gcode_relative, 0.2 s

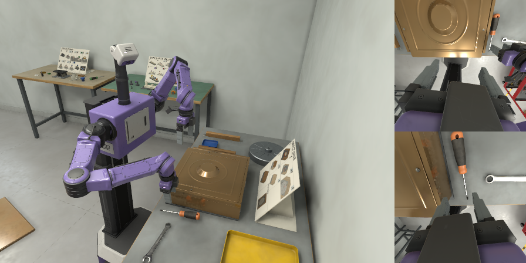R 450 -191 109, 3 17 -99, 22 -96 -16, 55. L 424 -4 324, 0 0 -100, 0 -100 0, 94. Base. Camera 942 -961 941, -38 80 -47, 89 45 3

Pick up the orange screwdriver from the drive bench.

T1 G91 G1 X9.4 Y2.2 Z-9.4
